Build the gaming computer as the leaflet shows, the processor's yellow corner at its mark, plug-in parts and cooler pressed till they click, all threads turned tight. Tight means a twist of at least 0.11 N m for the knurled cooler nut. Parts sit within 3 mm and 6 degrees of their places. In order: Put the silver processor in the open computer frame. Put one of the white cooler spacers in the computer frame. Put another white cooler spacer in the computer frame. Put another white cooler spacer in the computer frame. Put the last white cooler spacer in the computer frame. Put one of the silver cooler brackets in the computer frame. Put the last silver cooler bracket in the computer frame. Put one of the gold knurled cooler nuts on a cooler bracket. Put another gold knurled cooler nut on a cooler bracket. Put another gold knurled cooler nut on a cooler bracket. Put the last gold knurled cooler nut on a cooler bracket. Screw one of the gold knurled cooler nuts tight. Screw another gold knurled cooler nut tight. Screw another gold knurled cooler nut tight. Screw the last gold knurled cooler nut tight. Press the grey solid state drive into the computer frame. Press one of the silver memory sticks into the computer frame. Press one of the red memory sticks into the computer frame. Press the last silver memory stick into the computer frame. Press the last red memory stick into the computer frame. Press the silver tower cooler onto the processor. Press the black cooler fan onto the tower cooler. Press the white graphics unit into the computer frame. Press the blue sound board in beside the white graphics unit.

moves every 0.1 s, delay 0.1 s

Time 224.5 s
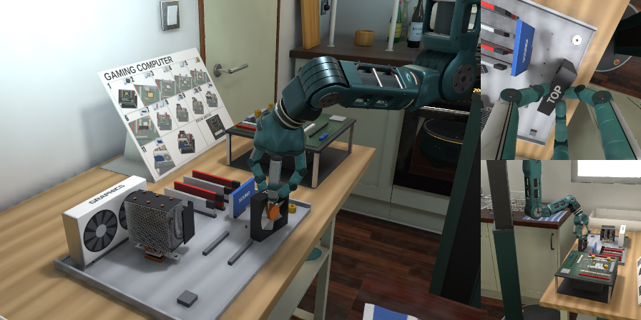C524 R514596428495600503574506433023t500472653i513508649m487508649e590542442

Rt500499500i501500500m499500500
Rt500499500i501501500m499501500
Rt500499500i502501500m498501500
Rt500499500i502501500m498501500
Rt500496500i507504501m493504501
Rt500496499i512507502m489507502
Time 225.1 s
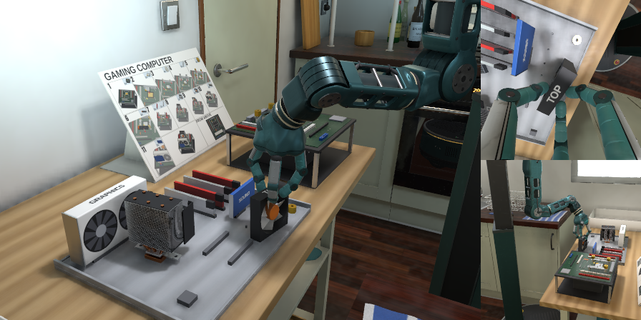C524 R514596428495600503574506433028t500469653i515509650m485509649e590542442

Rt500498499i510506502m490506502
Rt500502500
Rt500503500m497502501
hold
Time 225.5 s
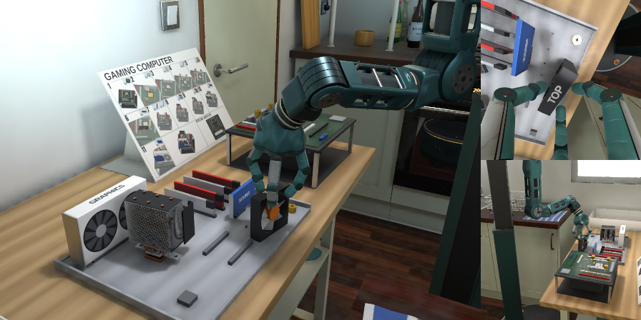C524 R514596428495600503574506433046t500466653i526515652m474515651e590542442

R500498500
R500488500t500501500
R500480500
R500484500
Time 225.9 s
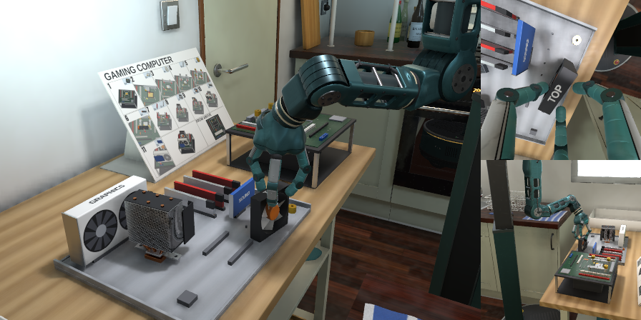C524 R514594428495600503574506433046t500468653i527515652m473515652e590542442

hold
hold
R500500500
Ri501501501m499500501
Rt500492502i507504503m493504503
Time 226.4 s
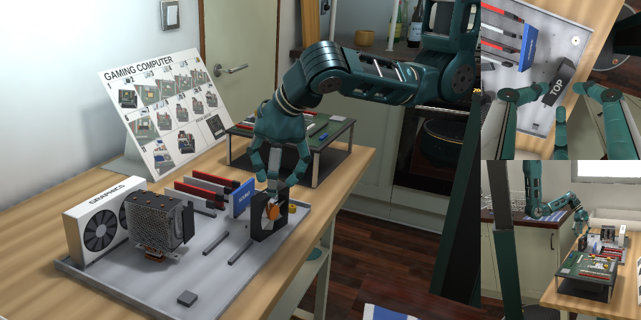C524 R514590428495600503574506433045t500469653i527515652m473516652e590542441

Rt500475505i522512505m479512505
Rt500459502i536521502m464521502
Rt500459498i538522497m462522497
hold
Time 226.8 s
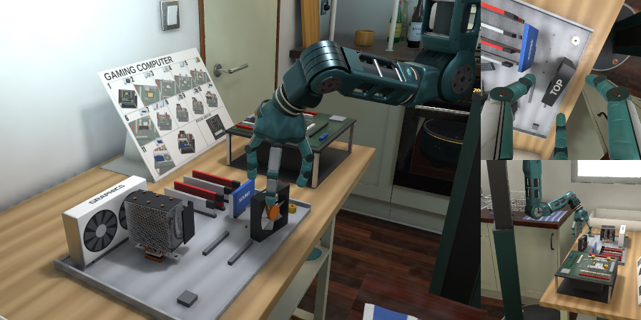C524 R514590428495600503574506433109t500436657i554531657m446531657e590542441

Rt500485496
hold
hold
Rt500501500
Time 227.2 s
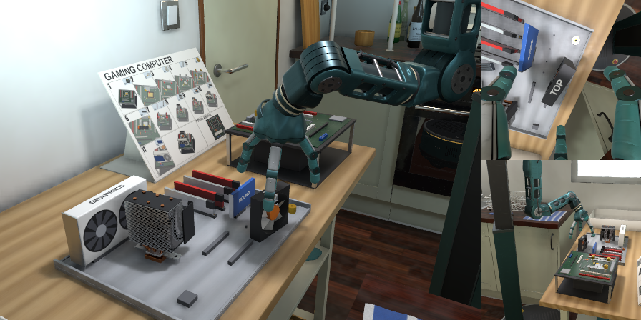C524 R514590428495600503574506433148t500415652i572542653m428542653e590542441

Rt500507500i498499500m502499500
Rt500514500i493496500m507496500
Rt500512500i490494500m510494500
Rt500509500i490494500m510494500
